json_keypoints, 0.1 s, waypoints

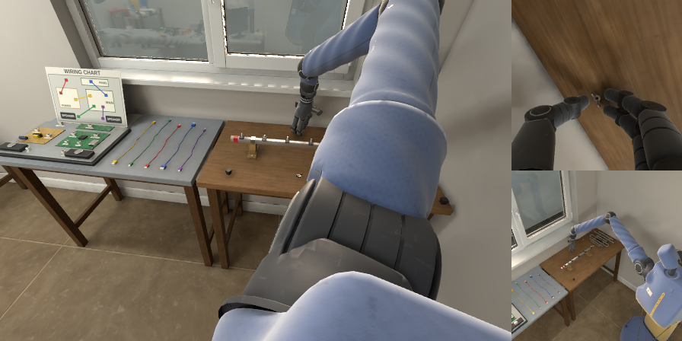R 371 -1144 28, 9 -25 -96, 21 95 -22, 24, tips 0 -24 176, 15 22 177, -15 23 178. Base. Head -63 40. Camera 91 -87 653, 35 -68 -65, -89 -45 0
{"arm": {"points": [360.2, -1114.7, 143.5, 366.9, -1165.1, 32.6, 376.0, -1123.4, 22.9], "thumb": [0.0, -24.0, 176.1], "index": [15.2, 22.1, 177.1], "middle": [-15.2, 22.5, 178.0]}, "base": [0.0, 0.0, 0.000], "head": [-1.099, 0.694]}

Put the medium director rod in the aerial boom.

{"arm": {"points": [360.6, -1114.8, 139.0, 367.9, -1162.0, 27.4, 375.7, -1127.9, 19.3], "thumb": [0.0, -20.5, 176.6], "index": [15.2, 19.0, 177.8], "middle": [-15.2, 18.1, 178.0]}, "base": [0.0, 0.1, 0.000], "head": [-1.095, 0.695]}
